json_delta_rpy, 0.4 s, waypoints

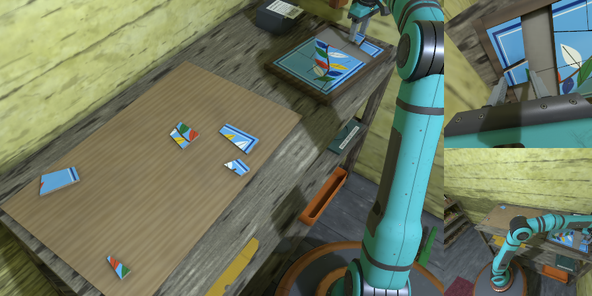R 592 -616 53, 0 0 -100, 8 100 0, 47. Camera 51 563 856, 47 -46 -76, -70 -72 0

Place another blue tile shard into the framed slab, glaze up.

{"arm": {"position": {"x": 0.5, "y": -0.7, "z": -2.2}, "grip": 0.38}}
